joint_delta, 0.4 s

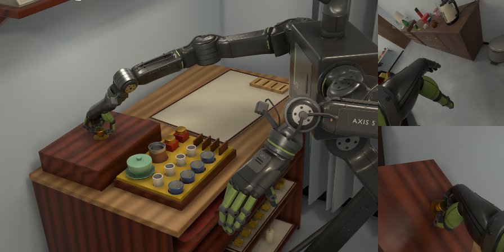R joints 76 27 -83 50 54 -54 46, 707 -259 884, 1 -1 -100, 98 -22 1, 14, tips 17 26 107, 17 66 108, 6 44 64, -10 40 59, -21 40 53. L joints 60 113 -47 122 84 -67 41, 342 489 1097, 0 0 -100, -92 -38 0, 96, tips 15 12 123, 21 -106 124, 4 -106 125, -13 -107 122, -28 -104 102. Torso joints 423. Base. Camera 497 1296 1750, -5 -87 -49, -99 9 -6

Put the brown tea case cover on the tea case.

R528516513535506458497487t501511495i502487494m500501499r500501499l500501498 L503506496502503504498500 B500500500
